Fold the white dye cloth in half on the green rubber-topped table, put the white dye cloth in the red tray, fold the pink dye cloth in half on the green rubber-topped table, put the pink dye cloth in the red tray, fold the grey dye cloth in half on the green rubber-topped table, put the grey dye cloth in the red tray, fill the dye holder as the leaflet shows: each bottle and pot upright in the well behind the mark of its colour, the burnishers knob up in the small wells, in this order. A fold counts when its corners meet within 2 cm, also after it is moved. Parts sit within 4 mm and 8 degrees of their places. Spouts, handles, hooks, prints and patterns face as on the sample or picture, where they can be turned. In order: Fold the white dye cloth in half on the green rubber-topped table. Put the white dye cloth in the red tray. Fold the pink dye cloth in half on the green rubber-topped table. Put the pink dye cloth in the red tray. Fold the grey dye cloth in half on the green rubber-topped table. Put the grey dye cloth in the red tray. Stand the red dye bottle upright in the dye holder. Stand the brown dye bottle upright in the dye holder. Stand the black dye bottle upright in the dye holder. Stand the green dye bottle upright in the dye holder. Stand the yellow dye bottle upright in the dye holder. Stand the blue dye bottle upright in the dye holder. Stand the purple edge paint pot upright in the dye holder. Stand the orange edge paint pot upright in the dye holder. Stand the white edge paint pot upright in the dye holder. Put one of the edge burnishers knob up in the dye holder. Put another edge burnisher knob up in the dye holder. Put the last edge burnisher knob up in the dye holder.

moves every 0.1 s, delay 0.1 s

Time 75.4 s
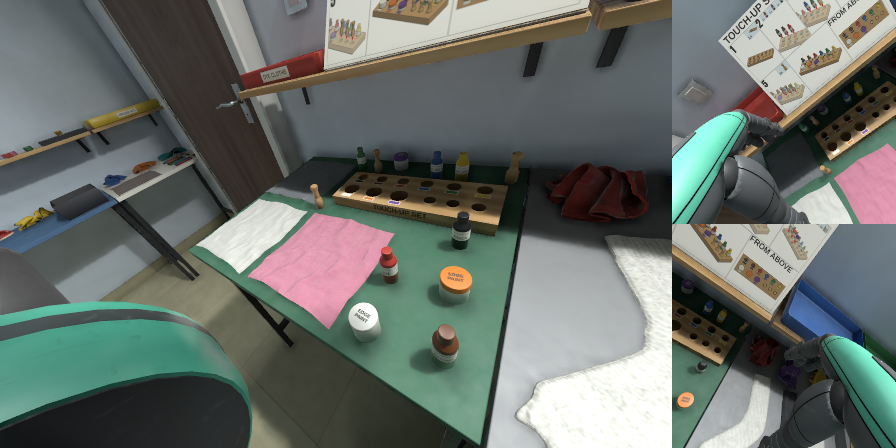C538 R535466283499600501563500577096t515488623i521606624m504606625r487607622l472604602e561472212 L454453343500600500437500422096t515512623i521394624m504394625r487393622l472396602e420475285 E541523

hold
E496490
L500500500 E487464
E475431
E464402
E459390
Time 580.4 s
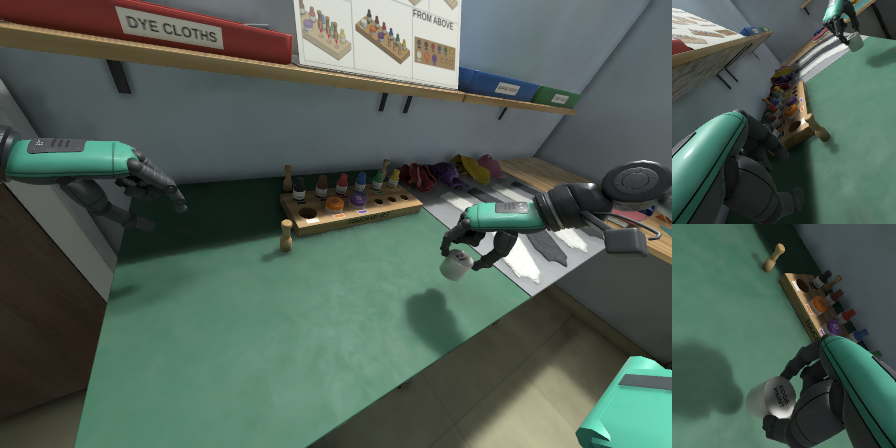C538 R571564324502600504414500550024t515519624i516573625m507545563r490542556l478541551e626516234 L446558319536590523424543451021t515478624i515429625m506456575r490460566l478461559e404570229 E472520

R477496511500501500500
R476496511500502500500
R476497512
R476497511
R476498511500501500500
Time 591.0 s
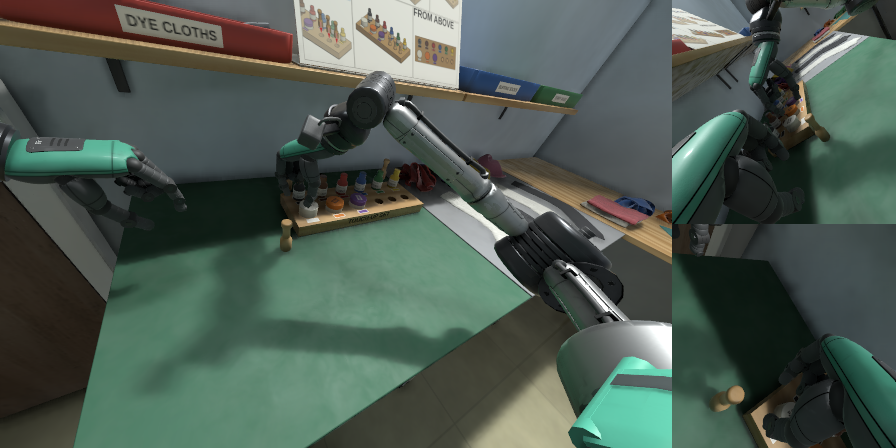C539 R487560346502600504416500555022t515520624i515572625m506544574r490540566l478539559e581544307 L442559318536590523424543450021t515478624i515429625m506456575r490460566l478461559e400572229 E472520

R496507485i500501500l501500500
R496506488
R497506491
R497506492
R498505495
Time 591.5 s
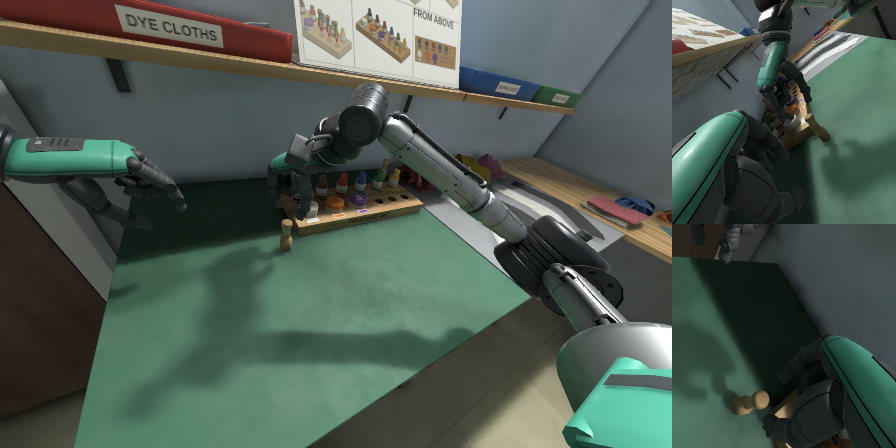C539 R485564339502600504416500555024t515520624i515574626m506544575r490540566l479539560e582546306 L442559318536590523424543450021t515478624i515429625m506456575r490460566l478461559e400572229 E472520

R499502496e501497500
hold
hold
R500500500
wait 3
R500500500
R500501500
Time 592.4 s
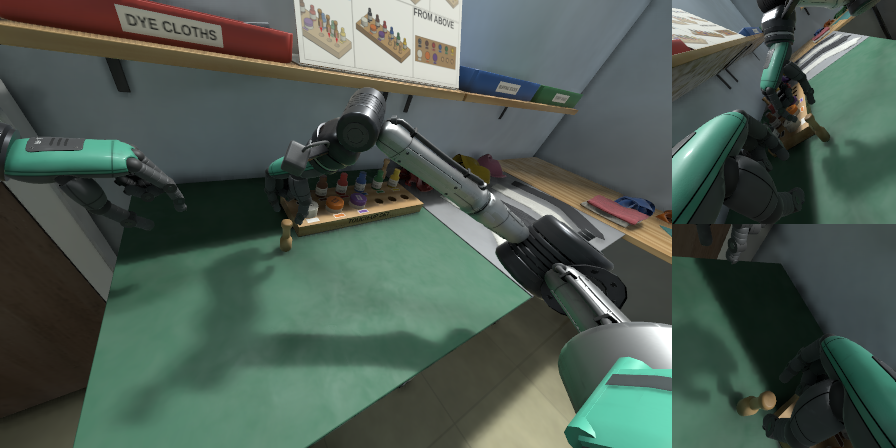C539 R485564338502600504416500555024t515520624i515574626m506544575r490540566l479539560e582545306 L442559318536590523424543450021t515478624i515429625m506456575r490460566l478461559e400572229 E472520

R500503499500500499500
R500505499
R500505500
R500505500
R500505500
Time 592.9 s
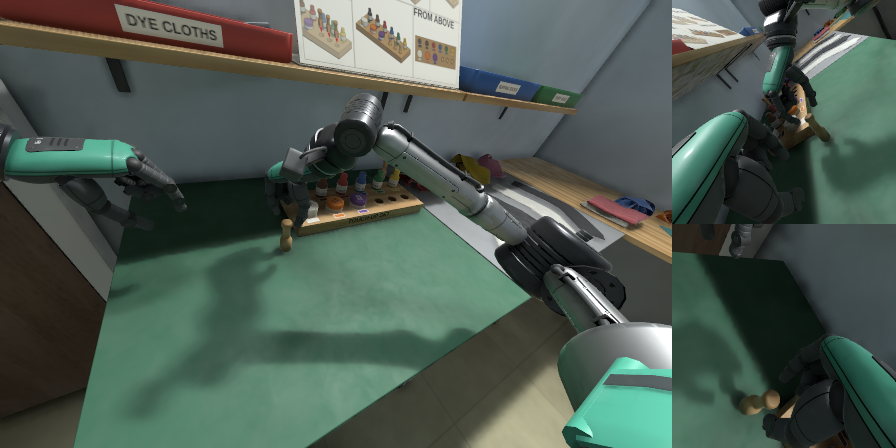C539 R485567338503600504416501555024t515520624i515574626m506544575r490540566l479539560e582546306 L442559318536590523424543450021t515478624i515429625m506456575r490460566l478461559e400572229 E472520

R500506500
R500505500500499500500
R500505499
R501504500
R501504500
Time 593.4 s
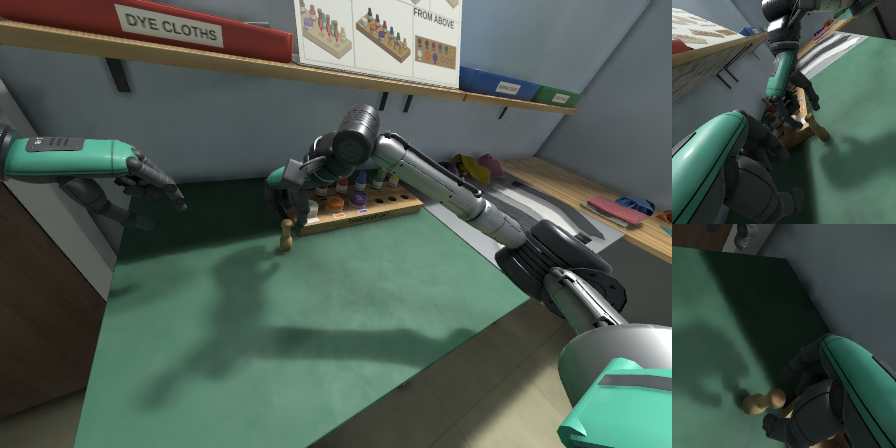C539 R485570338503600504416501554024t515520624i515574626m506544575r490540566l479539560e582547306 L442559318536590523424543450021t515478624i515429625m506456575r490460566l478461559e400572229 E472520

R500502500501500500500
hold
hold
Rt500502500i500498500
Rt500507500i500492500
Rt500512500i500488500
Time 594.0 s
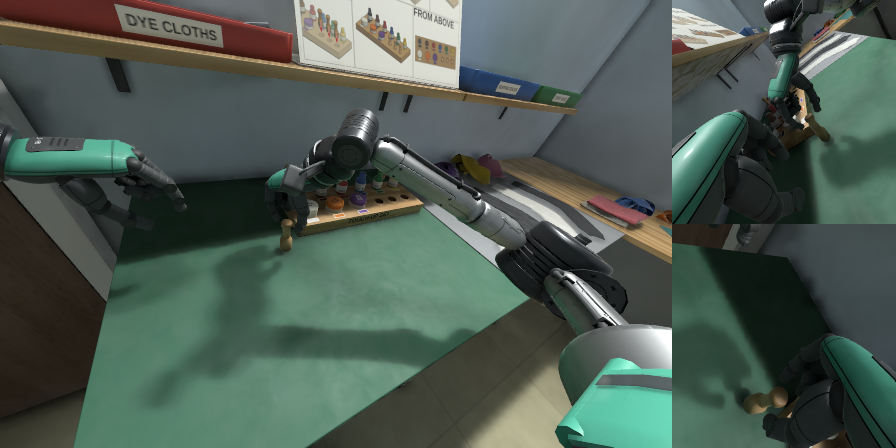C539 R485570338503600505416500554021t515522624i515572626m506544575r490540566l479539560e583547305 L442559318536590523424543450021t515478624i515429625m506456575r490460566l478461559e400572229 E472520

Rt500511500i500488500
Rt500506500i500494500
Rt500499499
Rt500504499i501494498m500500499r500500499l500500499
Rt501508497i502489496m500500497r500500497l500500497
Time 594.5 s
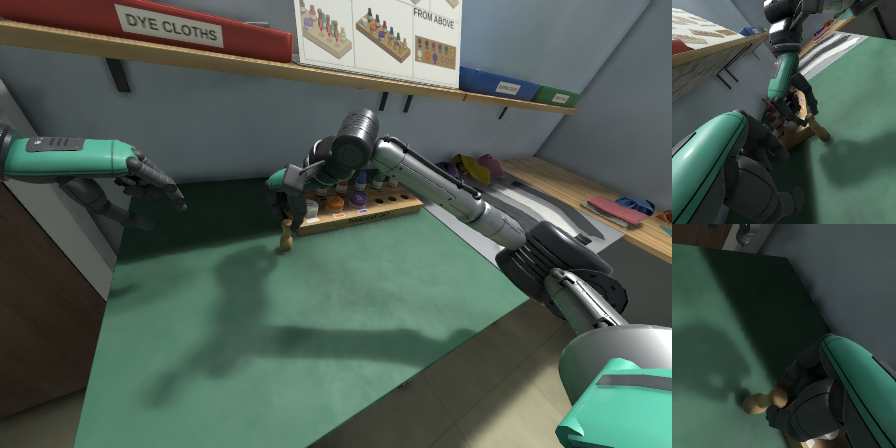C539 R485570338503600505416500554009t515529624i515563626m506544575r490540566l479539560e583547306 L442559318536590523424543450021t515478624i515429625m506456575r490460566l478461559e400572229 E472520

Rt501512497i502488496
Ri501490497m500500497r500500497
Rt501513497i501490497m500500497r500500497l501501498
Rm500500497l501501498
Rt501512497m500500497r500500497l501501498
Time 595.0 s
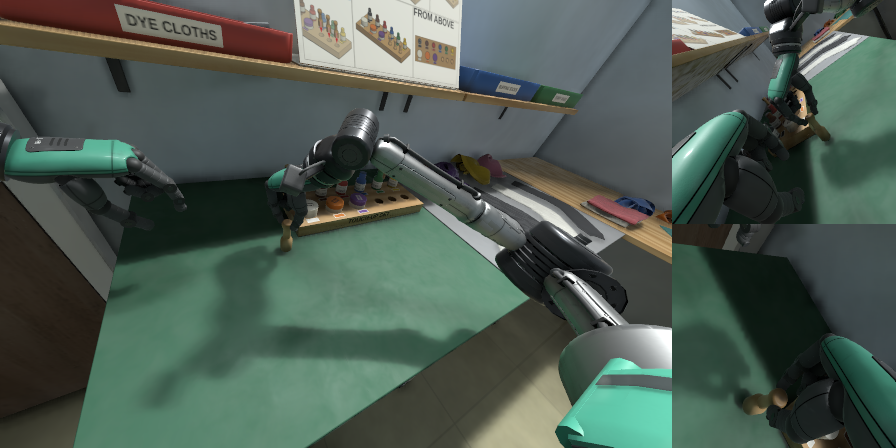C539 R485570338503600505416500554008t515530624i515561625m506544570r490540562l479540556e583547305 L442559318536590523424543450021t515478624i515429625m506456575r490460566l478461559e400572229 E472520

Ri502489497m500500497r500500497l500500498
hold
Rm500500497r500501497l500500498
R501498500
R501495500m500500497l500501498
R502490500
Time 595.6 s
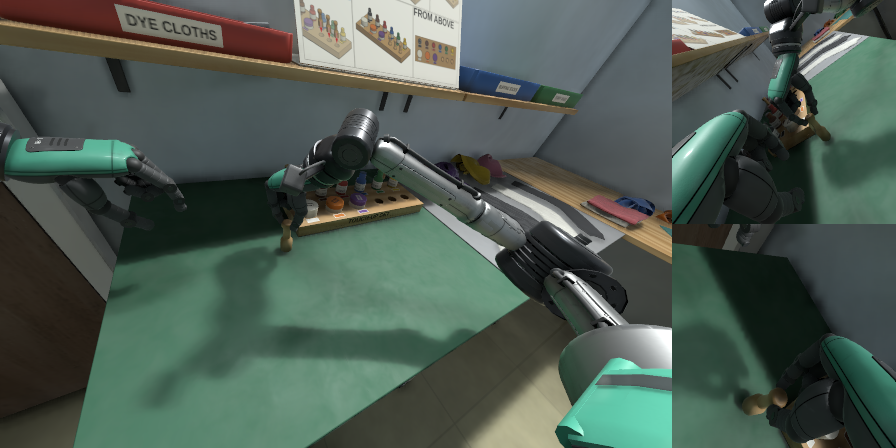C539 R485570338503600505416500554008t515530624i516562626m506544566r490541558l479541553e583547305 L442559318536590523424543450021t515478624i515429625m506456575r490460566l478461559e400572229 E472520

R503485500m500501498r500501499
R506483501
R508483502500501500500
R511486504500502500500r499501499
R514490506499503500500
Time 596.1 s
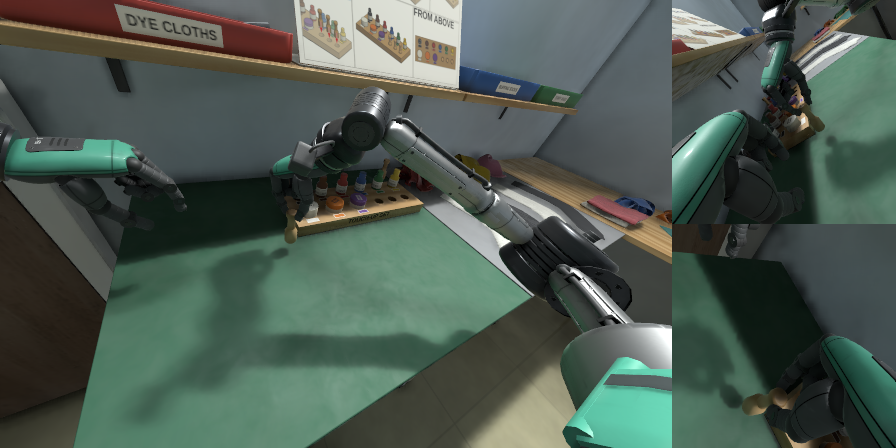C539 R487563339503600505416500554008t515530624i516562626m507545563r490542557l478541551e583545306 L442559318536590523424543450021t515478624i515429625m506456575r490460566l478461559e400572229 E472520

R516493508499503500500
R519493510500503500500
R522494511
R524495511500503500500
R524495512500503500500
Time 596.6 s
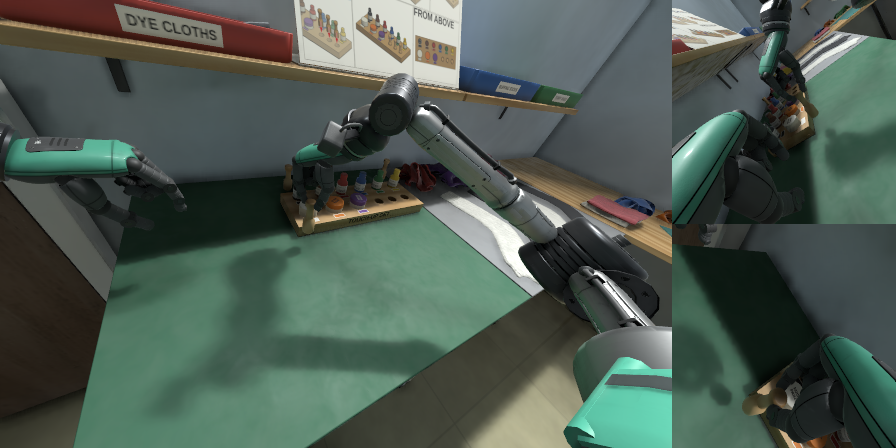C539 R496559343503600504419500558008t515530624i516562626m507545563r490542556l478541551e589543303 L442559318536590523424543450021t515478624i515429625m506456575r490460566l478461559e400572229 E472520

R525496513500503500500
R526496514500503500500
R527497514500503500500
R526498514500503499500e515492489
R524498513500503500500
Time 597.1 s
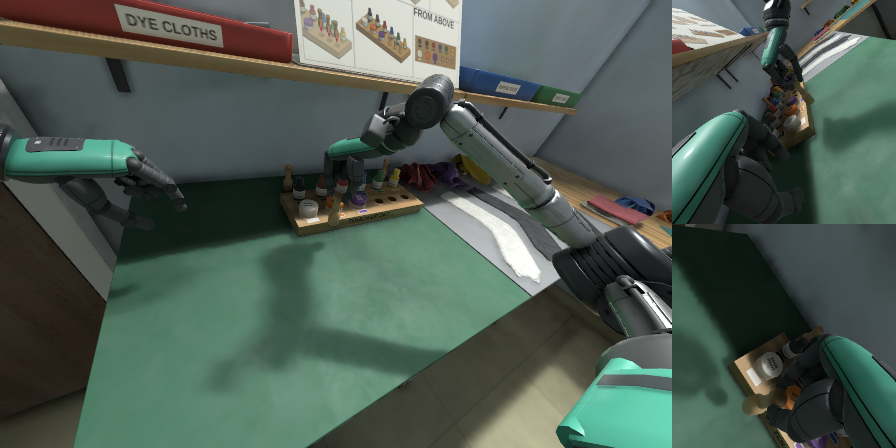C539 R511557351503600504423500563008t515530624i516562626m507545563r490542556l478541551e598539296 L442559318536590523424543450021t515478624i515429625m506456575r490460566l478461559e400572229 E472520

R523498513500503500500
R522499513500503500500
R522500514500503500500
R522500514500503500500
R522500515500503500500
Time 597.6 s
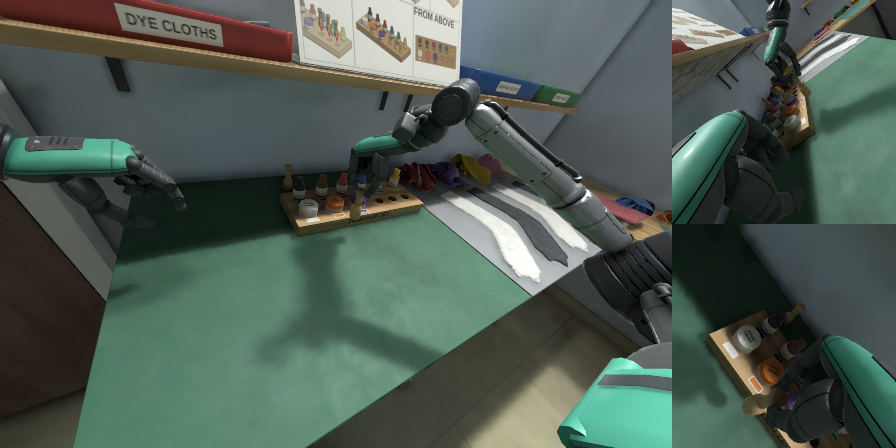C539 R523557358503600503426500567008t515530624i516562626m507545563r490542556l478541551e603537292 L442559318536590523424543451021t515478624i515429625m506456575r490460566l478461559e400571229 E472520

R522500517500503500500
R521500518500503500500
R520500518500503499500
R518501519501503499500
R517501519501503500500
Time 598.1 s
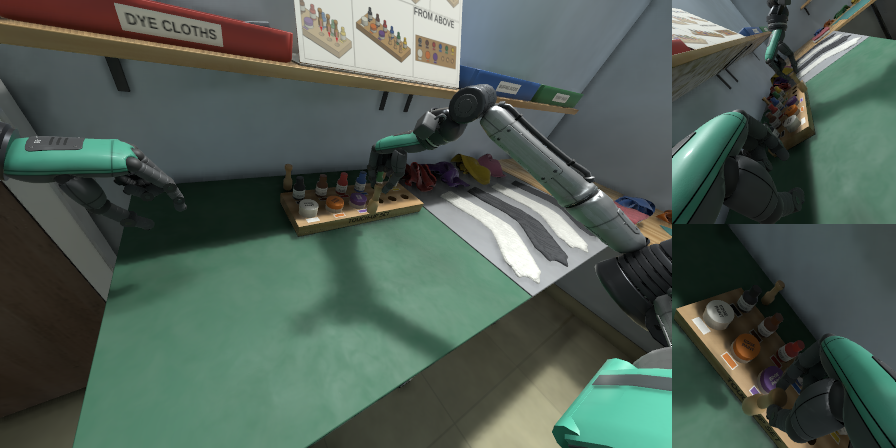C539 R533557366504600503430501571008t515530624i516562626m507545563r490542556l478541551e604537291 L442559318536590523424543451021t515478624i515429625m506456575r490460566l478461559e400571229 E472520

R515501519500503500500
R513501518500503500500
R511501519
R509502520501502500500
R505503519501502499500
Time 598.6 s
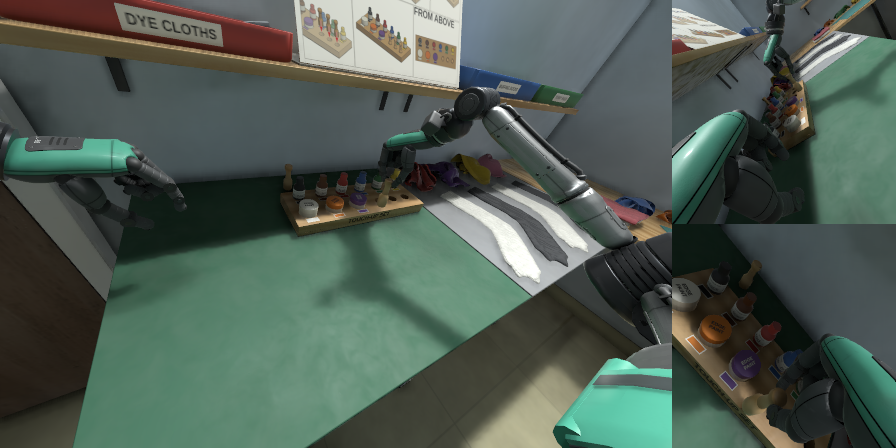C539 R542558377504600503433500574008t515530624i516562626m507545563r490542556l478541551e601538294 L442559318536590523424543450021t515478624i515429625m506456575r490460566l478461559e400571229 E472520

R503504518500502499500
R501503516500502500500
R500503513
R500502509501501500500
R500501505
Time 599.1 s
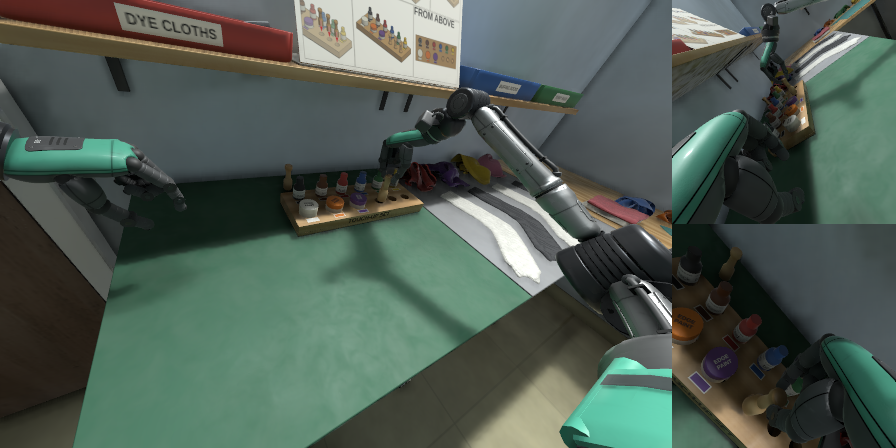C539 R543560385504600503435501576008t515530624i516562626m507545563r490542556l478541551e596540298 L442559318536590523424543450021t515478624i515429625m506456575r490460566l478461559e400571229 E472520

R500500502
hold
R500499500
hold
Rt502511497r500501500
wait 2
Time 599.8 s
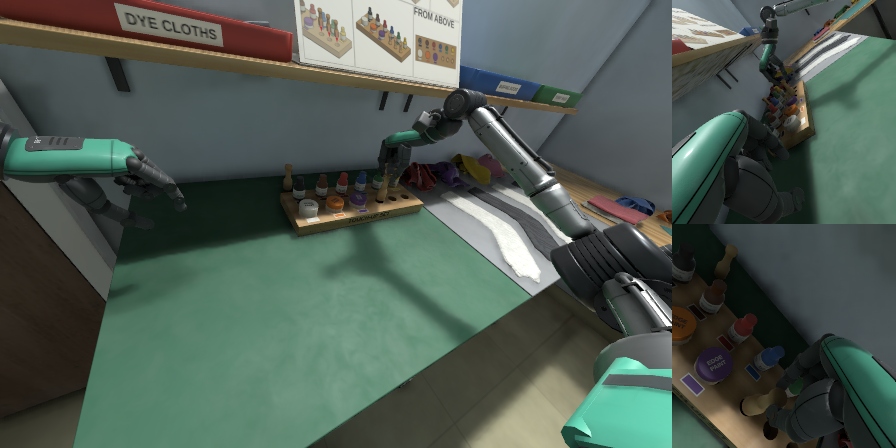C539 R543560387504600504436500577008t516530624i516562626m507545563r490543556l478541551e595540299 L442559318536590523424543450021t515478624i515429625m506456575r490460566l478461559e400571229 E472520

hold
R500500500
R500501500
R500502501
R500502501
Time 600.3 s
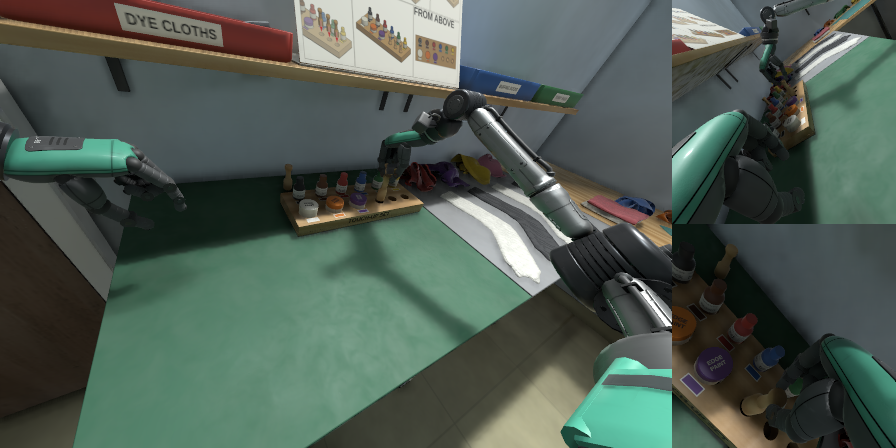C539 R543561387504600504436500577008t516530624i516561626m507545563r490543556l478541551e595540299 L442559318536590523424543451021t515478624i515429625m506456575r490460566l478461559e400571229 E472520

R500503501
R500504500
R500505500
R500505500
R500505500
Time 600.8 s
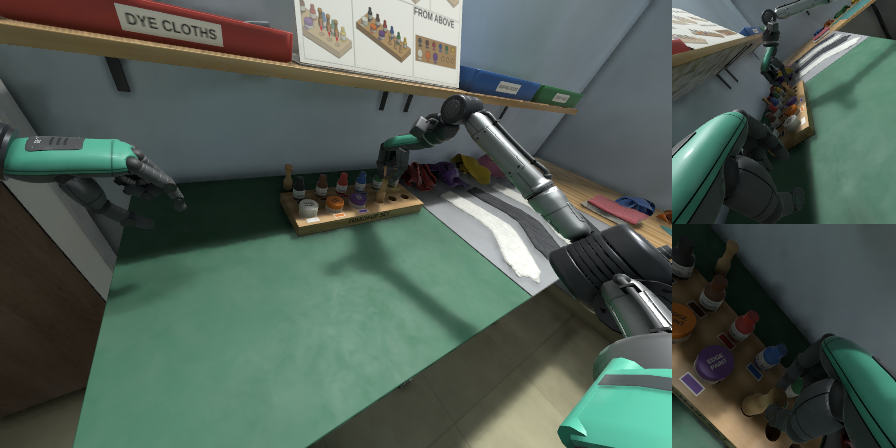C539 R543563387504600504436500577008t516530624i516561626m507545563r490543556l478541551e595541299 L442559318536590523424543451021t515478624i515429625m506456575r490460566l478461559e400571229 E472520

R500505499
R501505499
R501505500
R500505500
R500505499
